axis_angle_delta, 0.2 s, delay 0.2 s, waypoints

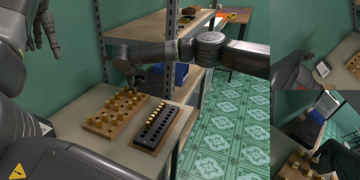R 677 -201 831, 0 0 -100, 22 -98 0, 2, tips 15 34 125, 16 59 126, 6 44 74, -10 41 66, -22 39 59. L 620 162 1133, 0 0 -100, -100 0 0, 96, tips 15 12 123, 21 -106 124, 4 -106 125, -13 -107 122, -28 -104 102. Base. Camera 139 345 1283, 60 -61 -51, -73 -68 -5

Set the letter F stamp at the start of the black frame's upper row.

right position: 0.0 0.0 0.6; rotation: 0.02 0.38 0.92 0.3; gripper: 0.0; thumb: 0.1 1.1 -0.4; index: 0.2 -1.1 -0.4; middle: 0.0 0.0 -0.2; ring: 0.0 0.0 -0.3; little: 0.1 0.0 -0.3
left position: 0.0 0.0 0.0; rotation: 0.11 -0.89 -0.44 0.1
base: 0.0 0.0 0.0
